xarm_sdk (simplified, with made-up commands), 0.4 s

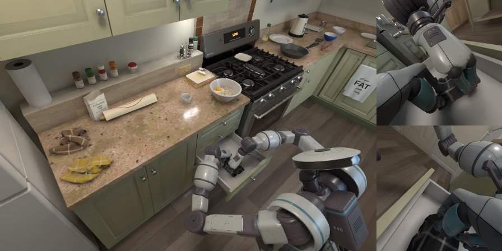R 624 -2 530, 8 -8 -99, 0 100 -8, 0, tips 25 49 152, 30 71 153, 11 64 156. L 709 2 531, 1 -9 -100, 1 100 -9, 0, tips 23 -45 153, 32 -65 155, 4 -59 154. Base. Camera 197 790 1796, 55 -44 -71, -59 -81 4
right.set_servo_cartesian([624.0, -1.6, 529.9, -175.4, 4.6, -179.5])
right.set_gripper_position(0)
right.move_thumb(24.7, 48.7, 152.3)
right.move_index(30.3, 71.0, 152.8)
right.move_middle(11.1, 64.3, 156.2)
left.set_servo_cartesian([708.8, 2.5, 531.2, -174.6, 0.7, 179.6])
left.set_gripper_position(0)
left.move_thumb(22.9, -45.3, 153.0)
left.move_index(31.7, -64.7, 155.3)
left.move_middle(3.7, -59.0, 153.6)
base.move(0.0, 0.0, 0.0)

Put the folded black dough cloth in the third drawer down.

right.set_servo_cartesian([623.5, 24.9, 508.5, -175.5, 4.7, -179.6])
right.move_thumb(25.8, 79.8, 137.6)
right.move_index(29.7, 54.6, 145.6)
right.move_middle(7.3, 49.2, 148.2)
left.set_servo_cartesian([710.2, 30.0, 510.0, -174.8, 0.7, 179.6])
left.set_gripper_position(1)
left.move_thumb(26.2, -79.9, 137.9)
left.move_index(27.8, -39.3, 143.1)
left.move_middle(6.6, -49.6, 148.6)
base.move(0.0, 0.1, 0.0)
